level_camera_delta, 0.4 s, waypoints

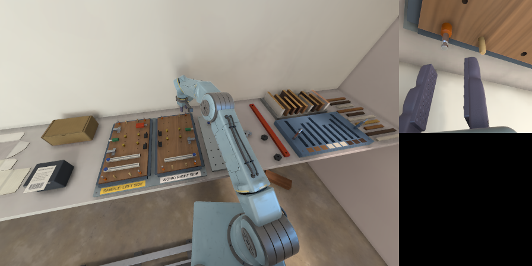R -112 580 697, -11 98 14, -68 3 -74, 30. Base. Head 2 49. Camera 655, 0 76 65, 100 0 0

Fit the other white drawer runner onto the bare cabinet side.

R623490469497447488500 B500500500 E499500
